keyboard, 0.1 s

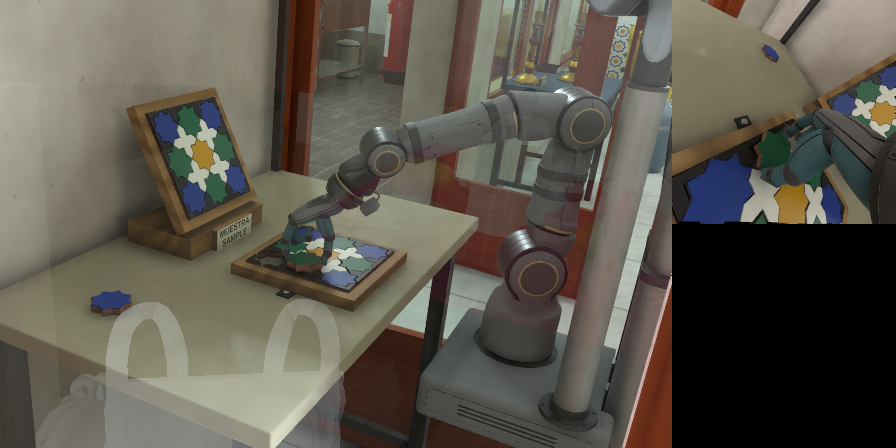R -10 489 1067, 0 100 0, -100 0 8, 30, tips 13 10 104, 13 68 105, 6 38 53. Base. Camera 533, 3 37 93, 100 -8 0

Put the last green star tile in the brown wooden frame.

> f2 x15
